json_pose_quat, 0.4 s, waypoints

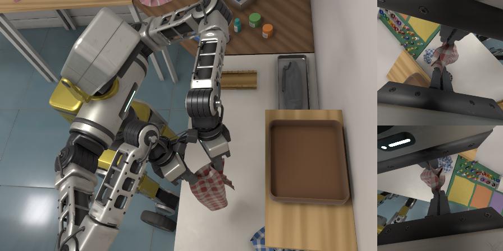R 367 -164 402, 42 -5 -91, 68 -65 35, 3. L 419 -110 397, 18 -31 -93, -68 65 -34, 3. Base. Camera 592 -376 1222, -30 38 -88, 92 34 -17
{"right": {"position": [0.367, -0.164, 0.402], "rotation": [0.112, 0.889, 0.403, 0.184], "gripper": 0.003}, "left": {"position": [0.419, -0.110, 0.397], "rotation": [0.024, -0.379, 0.907, -0.179], "gripper": 0.003}, "base": [0.000, 0.000, 0.000]}

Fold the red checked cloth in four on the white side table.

{"right": {"position": [0.353, -0.185, 0.362], "rotation": [0.120, 0.932, 0.298, 0.168], "gripper": 0.004}, "left": {"position": [0.418, -0.143, 0.355], "rotation": [0.003, -0.273, 0.947, -0.171], "gripper": 0.000}}
